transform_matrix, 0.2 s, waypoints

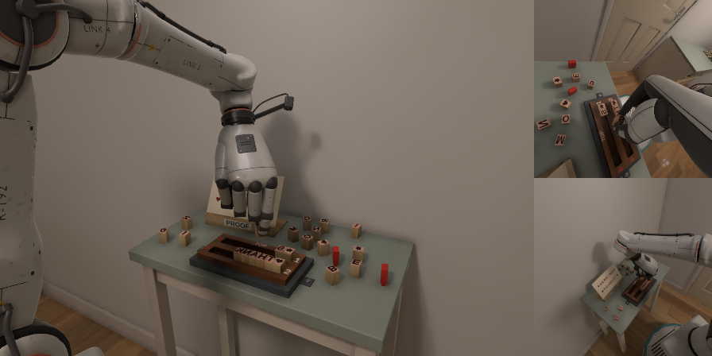R 496 97 925, 9 11 -99, -46 -88 -14, 6, tips 22 47 176, 22 85 178, 10 64 89, -14 61 80, -31 60 72. Base. Camera 115 -397 1238, 60 73 -33, 77 -64 -3
matrix: 0.883 -0.461 0.088 0.496 -0.469 -0.876 0.109 0.097 0.027 -0.138 -0.990 0.925; gripper: 0.006; thumb: 0.022 0.047 0.176; index: 0.022 0.085 0.178; middle: 0.010 0.064 0.089; ring: -0.014 0.061 0.080; little: -0.031 0.060 0.072
base: 0.000 0.000 0.000

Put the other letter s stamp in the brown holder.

matrix: 0.707 -0.697 0.118 0.476 -0.707 -0.699 0.104 0.116 0.010 -0.157 -0.988 0.923; gripper: 0.000; thumb: 0.023 0.057 0.173; index: 0.024 0.076 0.175; ring: -0.014 0.061 0.079; little: -0.031 0.060 0.073
